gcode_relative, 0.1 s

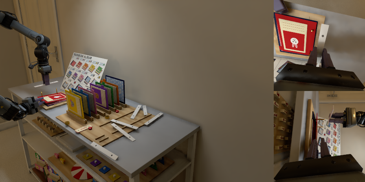R 300 2 45, 86 50 -6, -5 20 98, 13. L 406 146 103, 0 0 -100, 0 100 0, 19. Base. Camera -167 -1313 555, 66 67 -34, 71 -71 -1

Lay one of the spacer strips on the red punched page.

T1 G91 G1 X-5.4 Y-0.9 Z-0.6 A0.0 B0.0 C0.0 S17.4
T2 G91 G1 X-1.0 Y-7.7 Z-4.8 A-0.3 B0.4 C0.5 S14.3
